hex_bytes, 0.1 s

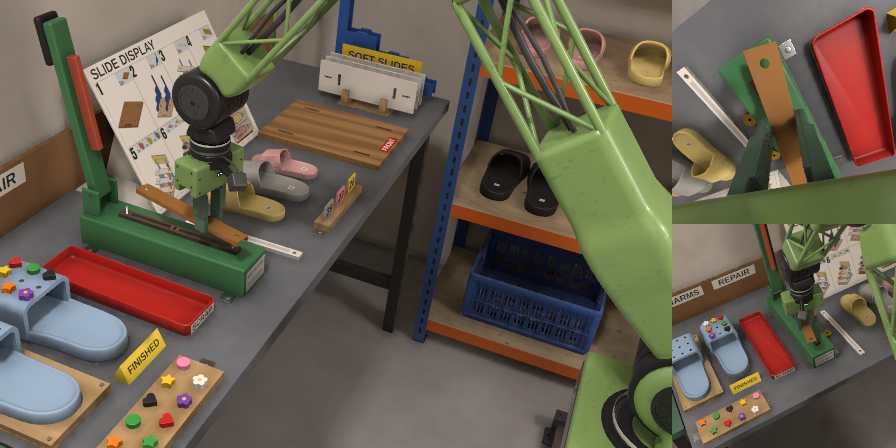R -142 731 1091, -1 100 0, -59 0 -81, 26. Camera 834, 5 54 84, 100 -10 0

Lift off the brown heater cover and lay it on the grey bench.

8AF8098088037FD9A3D76
